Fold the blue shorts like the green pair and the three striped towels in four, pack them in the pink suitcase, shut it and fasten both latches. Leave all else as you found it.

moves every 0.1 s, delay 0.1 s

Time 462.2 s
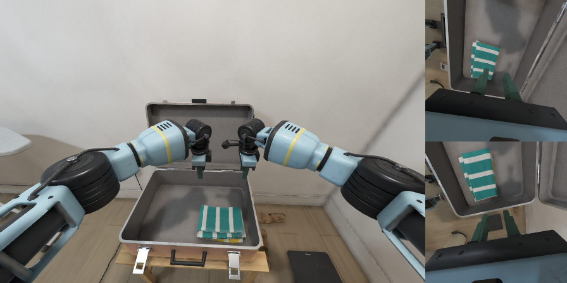C534 R532612354500600504502496600032e583556293 L486613355500600502501498600032e437554294 E500534

hold
R492495483497506500528 L493494491498505501528
R484490465494511501500 L486490483495511501500
R480488457493513501500 L482488479493513500500
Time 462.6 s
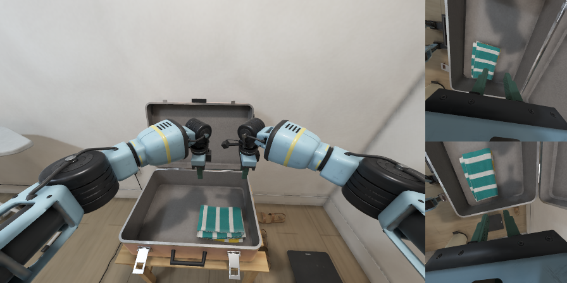C534 R530610349500600501507499600045e585556293 L485611352500600501506499600049e433553294 E500534

R480489457493513501500 L483488478493513501500
R480489458494513501500 L484489478493513502500
R479489458493513502500 L485489478493513502500
R478489458493513502500 L485489478493513502500
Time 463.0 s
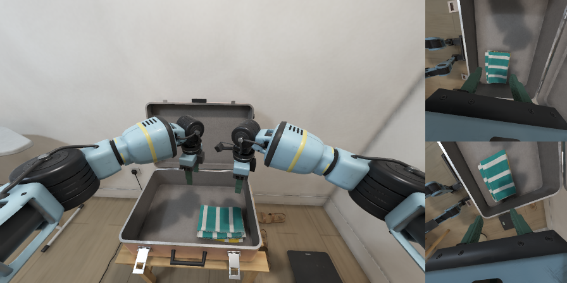C534 R522605331498600493526508596060e588556292 L478606343498600491526509596060e424551293 E500534

R478489458493513503500 L485488478494513502500
R478489458494513503500 L486488478494512503500
R477490460494513503500 L486489479494513503500
R475492466496514503500 L487493486495514502500
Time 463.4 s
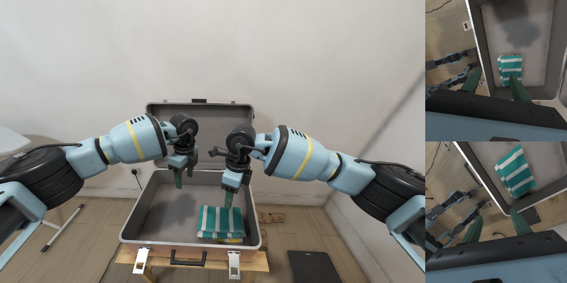C534 R512601313492598484543518588060e588558292 L472601333492598483543519588060e418549292 E500534

R474496473497516502500 L487496494498515501500e492492499
R473497476498516501500e488500504 L487498497499516501500e492487498
R472497478499516501500 L488497497499516501500e492489498
R471497479499516501500 L489497497499515501500
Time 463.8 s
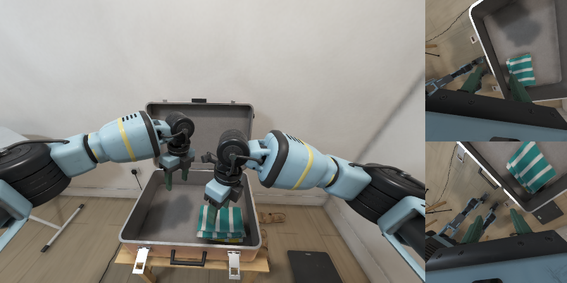C534 R503599302487598483560522577060e585559292 L467600330487598482559522577060e415546291 E500534

R471499478499516501500 L490497496499516500500
R471498479499516501500 L490497496499516500500
R471497480499516501500 L490497495499516501500
R470497481499516501500 L490498494499515501500e492491497
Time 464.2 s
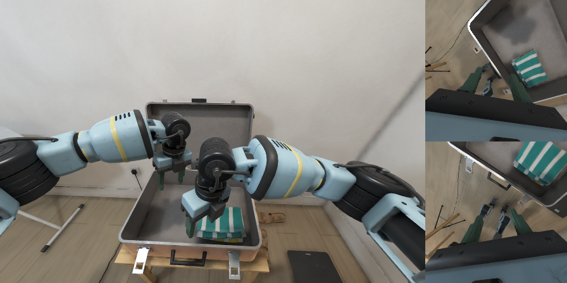C534 R490598293482597486576523561060e577559294 L462598328482597485576523561060e411544290 E500534

R471498482500515501500 L491498494499514501500e491486496
R482499489500509501500 L495498496500509501500e494489497
R494499496
hold
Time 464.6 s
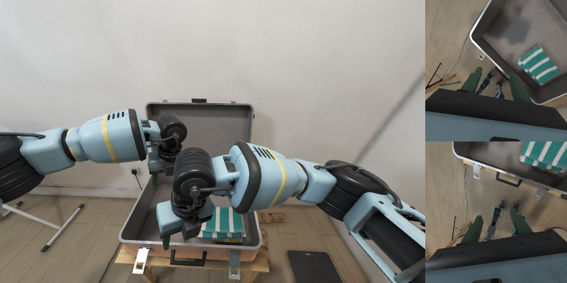C534 R480597286479597489586524545060e568559295 L459598326479597488586525545060e409540289 E500534

R500500501500500500500 L500500501
hold
R500500500
B500500503
